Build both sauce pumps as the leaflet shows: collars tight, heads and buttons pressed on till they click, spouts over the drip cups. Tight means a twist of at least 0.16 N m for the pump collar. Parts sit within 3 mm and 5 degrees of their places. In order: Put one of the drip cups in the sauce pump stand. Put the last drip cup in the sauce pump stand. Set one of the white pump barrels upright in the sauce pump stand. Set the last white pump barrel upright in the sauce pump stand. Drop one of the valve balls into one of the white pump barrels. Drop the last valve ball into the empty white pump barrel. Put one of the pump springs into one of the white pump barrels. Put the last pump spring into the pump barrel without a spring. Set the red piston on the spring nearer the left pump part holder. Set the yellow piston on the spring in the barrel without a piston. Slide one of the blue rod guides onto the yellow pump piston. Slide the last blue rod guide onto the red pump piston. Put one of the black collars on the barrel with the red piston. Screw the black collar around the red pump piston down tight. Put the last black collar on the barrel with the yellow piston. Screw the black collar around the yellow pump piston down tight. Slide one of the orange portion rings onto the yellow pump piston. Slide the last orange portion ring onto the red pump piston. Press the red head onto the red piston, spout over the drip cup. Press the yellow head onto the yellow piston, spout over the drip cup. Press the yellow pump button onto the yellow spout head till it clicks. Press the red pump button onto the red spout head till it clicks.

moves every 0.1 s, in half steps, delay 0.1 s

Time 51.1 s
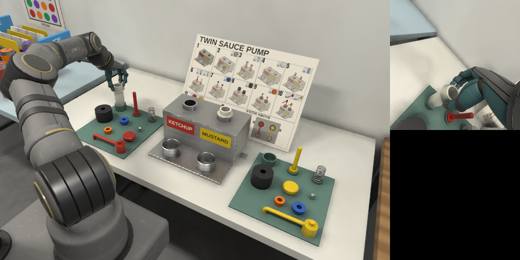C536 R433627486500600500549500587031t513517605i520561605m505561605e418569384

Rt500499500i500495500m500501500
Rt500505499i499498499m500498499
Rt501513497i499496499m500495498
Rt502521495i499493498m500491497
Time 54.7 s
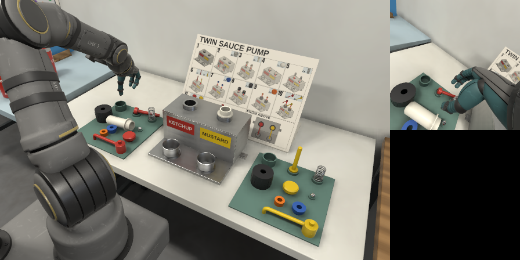C536 R447618461475596513547500588044t513511605i520568605m505568606e431536364

R492530488503498508500
R494528492502498507500e529496506
R495532490502498507500
R495530490505500507500
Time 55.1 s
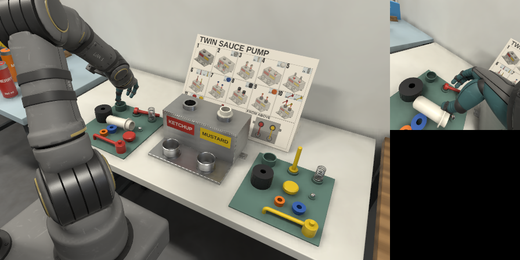C536 R445623458470594515546500589045t513511605i520568605m505568606e439533365

R498534487500500506500e586496511
R499534486500500506500e603500513
R495530488502498507500e609508512
R492532491506498508500e607518514
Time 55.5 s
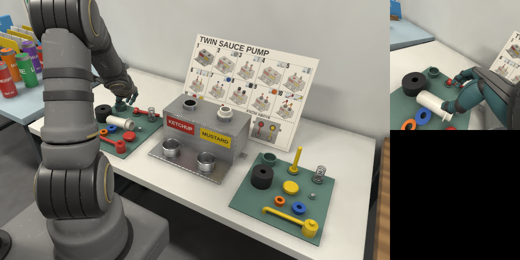C536 R444629456467593516546501589045t513511605i520568605m505568606e451533367

R491532492509498511500e589524516
R491526495e556520512
hold
hold
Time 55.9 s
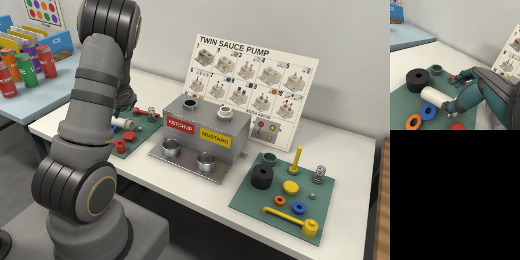C536 R443634455463591519546500589045t513511605i520568605m505568606e467536370

hold
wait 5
R498514499
R498528499
R498538499
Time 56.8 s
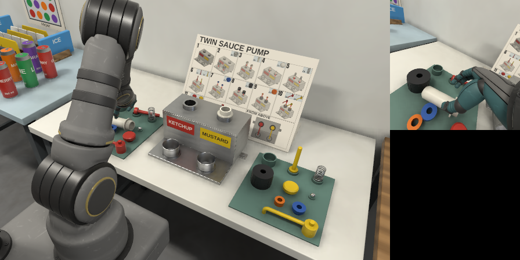C536 R443634455463591519545500589045t513511605i520568605m505568606e468537370

R501540498
R501538498
R500534500
R500522500
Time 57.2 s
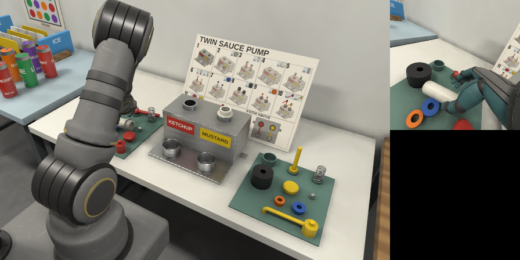C536 R443641455463591519545500589045t513511605i520568605m505568606e472541374

R500512500
hold
hold
hold
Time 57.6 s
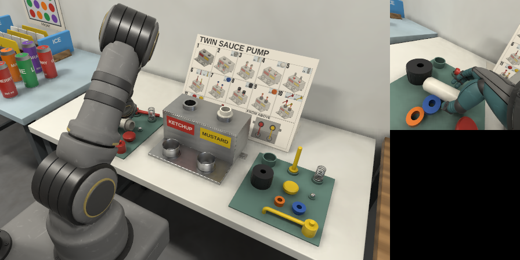C536 R442643455462591519545500589045t513511605i520568605m505568606e473543375

hold
R503504500
R503508500
R503512500
R500514500
hold
R500508500
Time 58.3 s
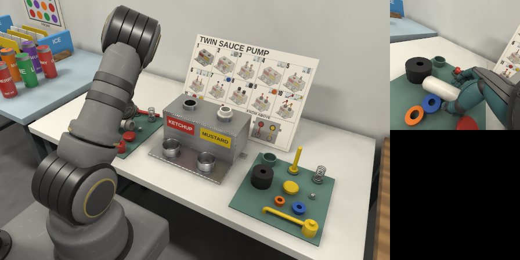C536 R443645455463591519545500589045t513511605i520568605m505568606e474544376

hold
hold
hold
Rt500503500i500498500m500497500
Rt500506500i500495500m500494500
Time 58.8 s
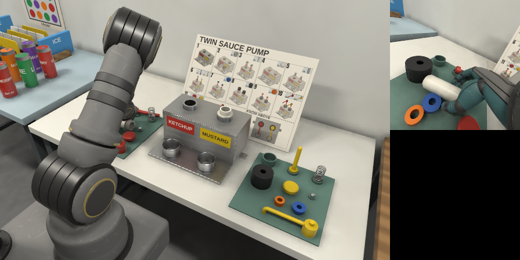C536 R442645455463591519545500589044t513511605i520568605m505568606e474544377

Rt500506500i500495500
Rt500505500i500495500m500494500
Rt500504500i500495500m500494500
Rt500504500i500495500m500494500
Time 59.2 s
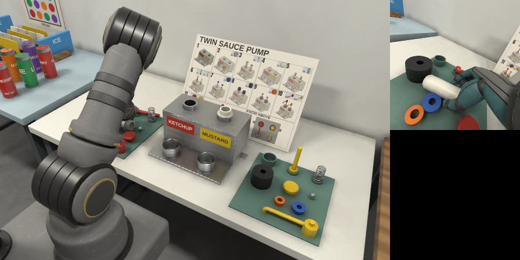C536 R442645455462591519545500589032t513517605i520562605m505561606e474544377

Rt500499500i500495500m500499499
Rt500505499i500499500m500497499
Rt501513497i499497499m500494498
Rt501519495i499494498m500492497
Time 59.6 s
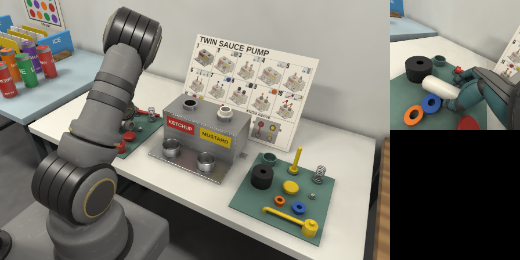C536 R442645455462591519545500589030t513517605i520560606m506559606e474544377

Rt501517496
Rt501517496i499492498m499490497
hold
hold
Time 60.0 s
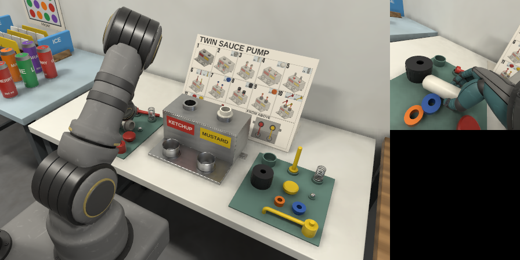C536 R442645455462591519545500589028t513518604i520560605m505559605e474544377

R500484500
R500470500498500499500
R498464499498498487500
R497470500494494473500
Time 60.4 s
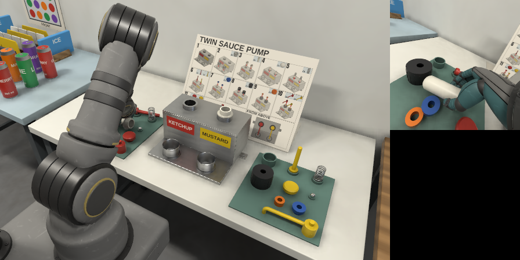C536 R443642455463591519546500589028t513518604i520559605m505558606e473543375

R496476502492490464500
R495478506490488460500
R495482506490488457500
R493484508490488457500
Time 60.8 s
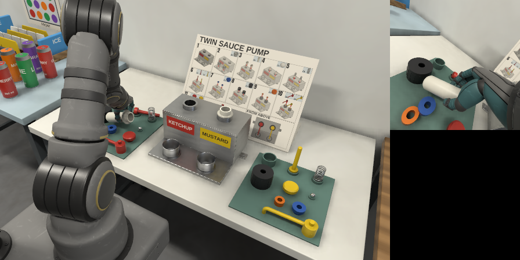C536 R442638455482597513540495592028t513518604i520559605m505558606e459537373

R495486506490490457500
R496488507488490455500
R495490509488488455500
R495490509488488455500
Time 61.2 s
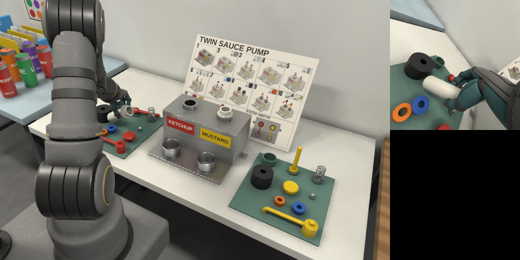C536 R442635456507600507532491594028t513518604i520559605m505558606e452537373

R495490509490488457500
R496490510490490457500
R495490512490488457500
R495492512490488457500
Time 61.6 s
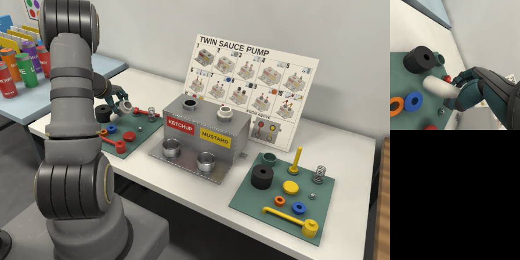C536 R442633458533595502523490597028t513518604i520559605m505558606e449539376

R495492512490488457500
R495494512490488457500
R497494513490490457500
R497496513490488457500
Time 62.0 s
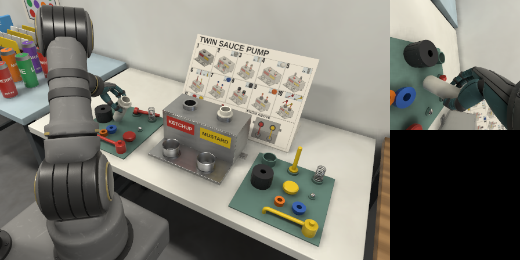C536 R442631460556583499513492599028t513518604i520559605m505558606e444543379

R495496515490488457500
R495500515490488457500
R497502516488488455500
R498508514490490457500
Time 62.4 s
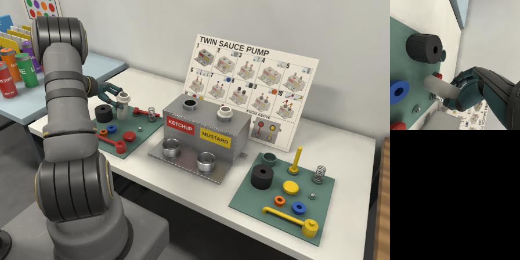C536 R442630462576566499505496600028t513518604i520559605m505558606e439549383

R498518511492492467500
R498528509497494479500
R500524506498496490500
hold
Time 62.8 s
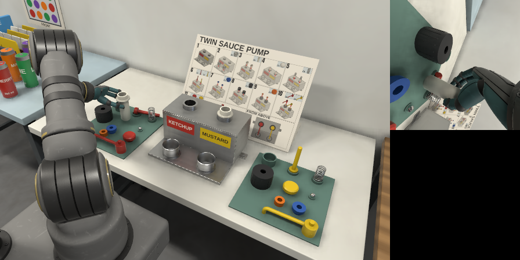C536 R442632464587550501499500600028t513518604i520559605m505558606e435556386

hold
Rt500517496m500491497
hold
hold
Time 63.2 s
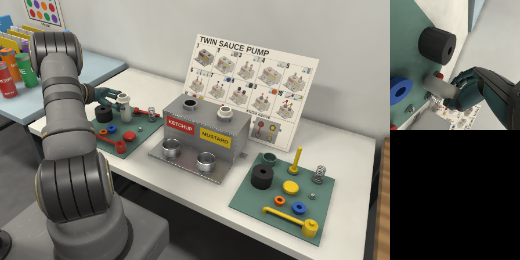C536 R442633465587549501499500600028t513518604i520559605m505558606e434557387

R502506501499500502500
R503508503496500505500
R503512503
R502512501
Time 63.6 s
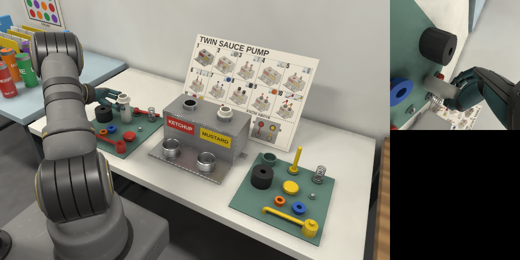C536 R442634465586550500499501600028t512518604i520559605m505559606e434557387

R501512498
R501512498
hold
hold
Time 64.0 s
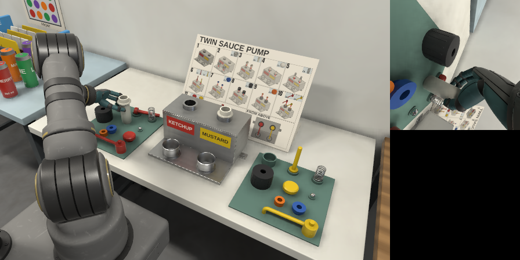C536 R442635465586551500499502600028t512518604i520559605m505558606e434558387

R500502500
hold
hold
R503502500
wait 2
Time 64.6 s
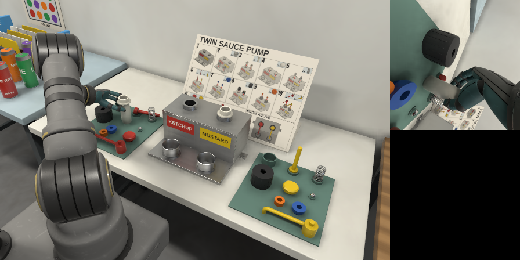C536 R442635465586551500499502600028t512518604i520559605m505559606e434558387

Rt501510498i500496499m500494498
Rt500502500i500499500m500499500
Rt500499500i500501500m500501500
Rt500499500i500502500m500502500
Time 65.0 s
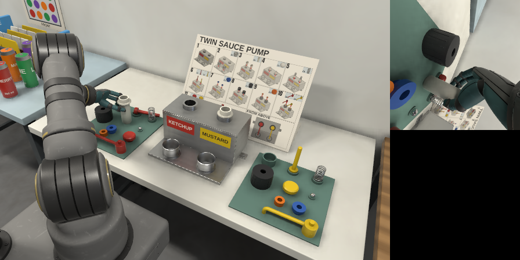C536 R442635465586551500499502600030t512517605i520560605m505559606e434558387

Rt500499500i500502500m500502500
Rt500498500i500503500m500503500
Rt500493500i500507501m500508500
Rt501489500i500513501m500513500
Rt501490500i500510500m500511499
hold
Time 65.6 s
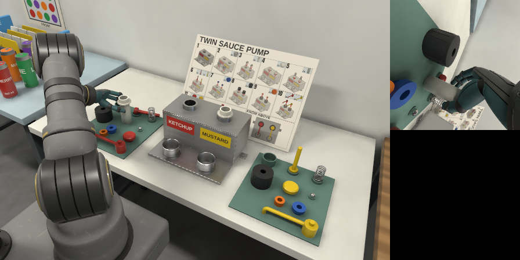C536 R442635465586551500499502600046t512510605i520569606m505568606e435558387

hold
hold
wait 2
R500486500
R500468500
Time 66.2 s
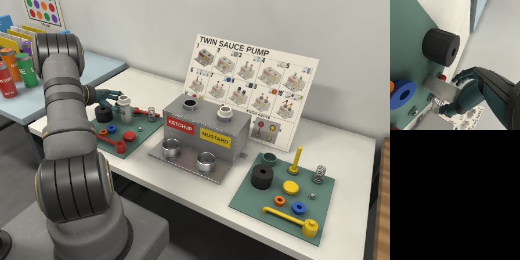C536 R442635465586551500499502600058t513504605i520574605m505575605e435558387

R501448498
R501438498
R502422501
R500414500
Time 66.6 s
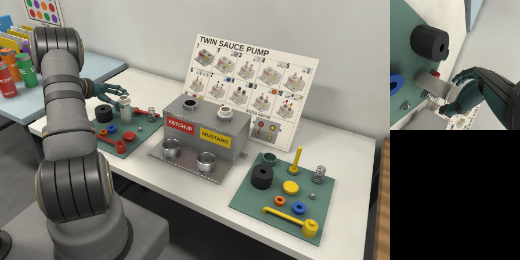C536 R442628465586551500499502600058t513504605i520574605m505575605e436554385

R500420500
R501438498
R503464500
hold
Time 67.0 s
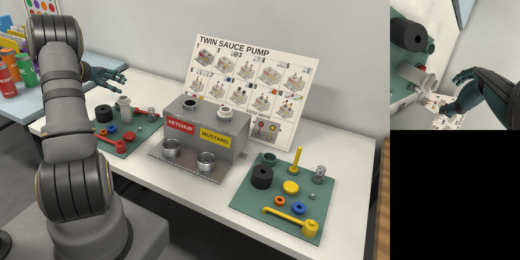C536 R442614465586551500499502600058t513504605i520574605m505575605e438547381

hold
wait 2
R502504501502500501500
R505504510507500504500
R511504518515498507500e498498496
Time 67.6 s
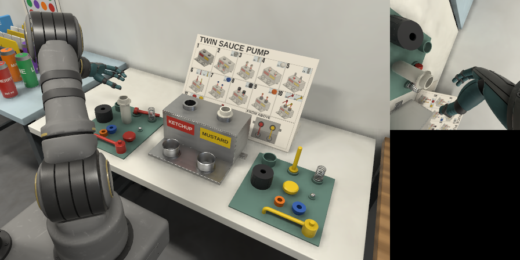C536 R442612465586551500499502600058t513504605i520574605m505575605e438546380

R516506527522496514500e498494493
R521506534528492522500e498490490
R526508541535490530500e501488490
R531510543537490537500e502486489
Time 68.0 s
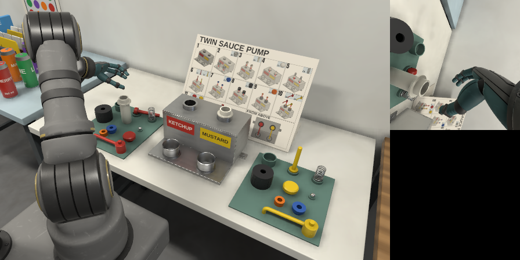C536 R444613469582557508497490599058t513504605i520574605m505575605e438546380

R534514540536490544500e502484486
R538516533532490554500e503482484
R537520522526492562500e503482481
R535524509518494568500e500484482
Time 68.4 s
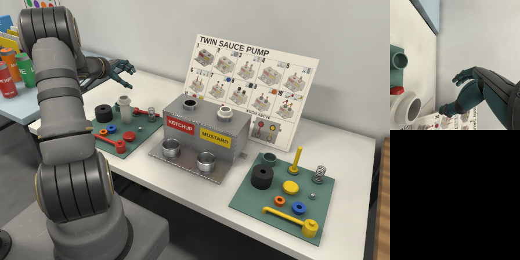C536 R449615477565572526497469595058t513504605i520574605m505575605e438543377

R518524500509496572500e493488483
R500524494499496571500e485492487
R475522492492498567500e477500490
R457520489483500559500e468506494
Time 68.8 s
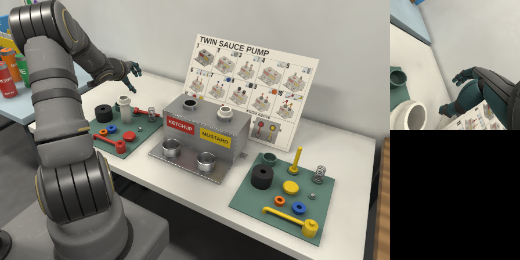C536 R451619479530589533508463592058t513504605i520574605m505575605e438541375

R447516485477504551500e461512493
R449512479472510542500e456514493
R461508474469518529500e455514490
R477502469469528521500e455514488
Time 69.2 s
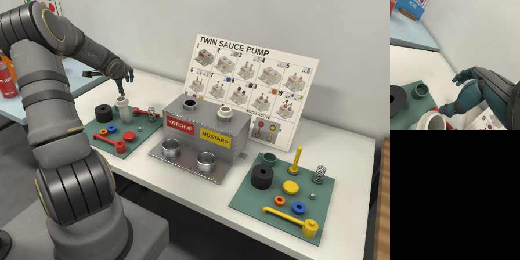C536 R442622476500598522519479596058t513504605i520574605m505575605e431542373

R491494468471536512500e458512487
R501486469476540506500e461512484
R509480471481542497500e465510485
R514476475487540494500e468510485
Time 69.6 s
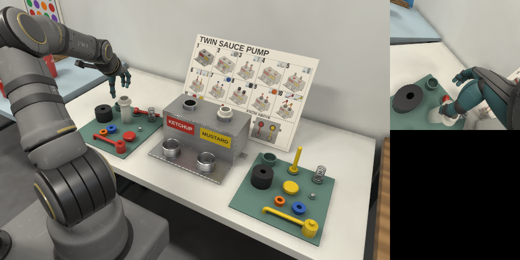C536 R439622470493600505538498592058t513504605i520574605m505575605e424545371

R517476478492536491500e474508488
R517476483497530492500e478508489
R513482488498524493500e484506491
R509486492500516494500e491504495
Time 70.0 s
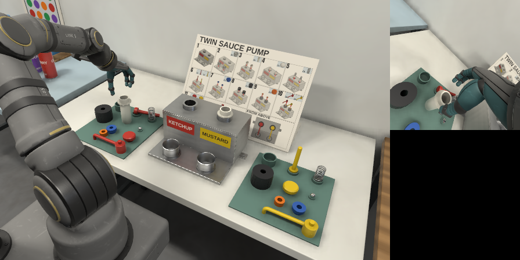C536 R442617465498600500558501582058t513504605i520574605m505575605e419546369

hold
hold
R500502500500502500500
hold
